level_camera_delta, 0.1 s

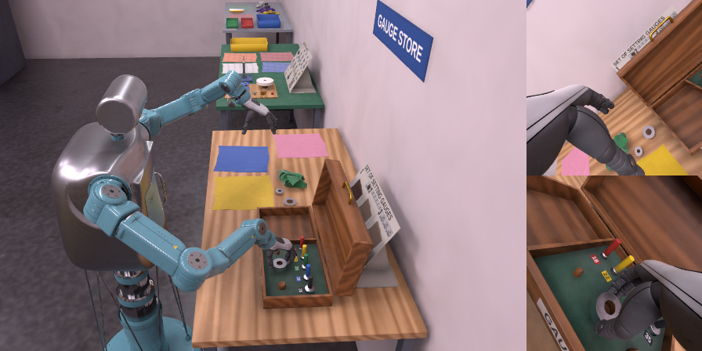R 64 1085 1136, 0 100 0, 92 0 38, 43, tips 15 15 125, 24 73 125, 7 73 125. L -13 760 1524, 0 100 0, -100 0 -7, 96, tips 15 12 123, 21 -106 124, 4 -106 125. Base. Camera 1143, 0 53 84, 100 0 0

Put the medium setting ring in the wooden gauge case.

R500505500500500500485t501517498i499492498m500492498 L500500500 B500500500
